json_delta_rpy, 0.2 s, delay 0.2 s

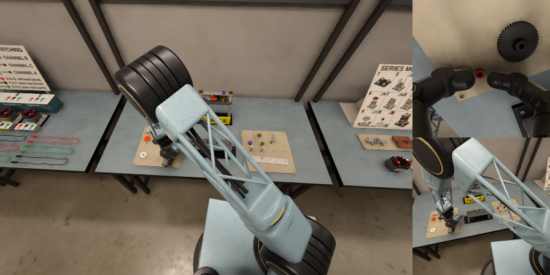R 447 490 880, 7 -2 -100, 95 -31 7, 14, tips 0 -20 158, 30 122 159, 0 17 160, -30 125 157. Base. Camera 11 217 1791, 56 10 -82, 17 -98 0

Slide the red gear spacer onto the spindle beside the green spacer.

{"arm": {"position": {"x": 0.2, "y": 0.3, "z": -0.3}, "grip": 0.01, "thumb": {"thumb_x": 0.0, "thumb_y": 1.3, "thumb_z": 0.0}, "middle": {"middle_x": 0.0, "middle_y": -0.5, "middle_z": 0.1}}}
